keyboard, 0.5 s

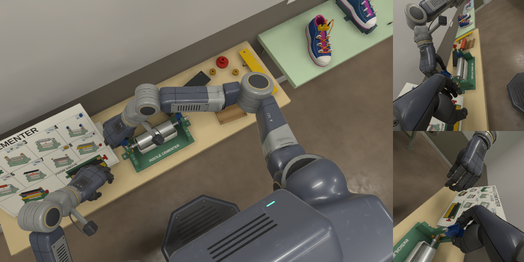R -221 887 263, -10 99 12, -84 -2 -55, 17, tips 15 31 124, 21 64 125, 4 63 125, -13 58 122, -27 61 109. L -262 868 107, 0 100 0, -50 0 -87, 34, tips 15 -22 125, 21 -71 126, 4 -71 126, -12 -72 122, -27 -74 109. Base. Camera 1908, 2 95 32, 100 -2 0

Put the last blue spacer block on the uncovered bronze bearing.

R> f11 x15
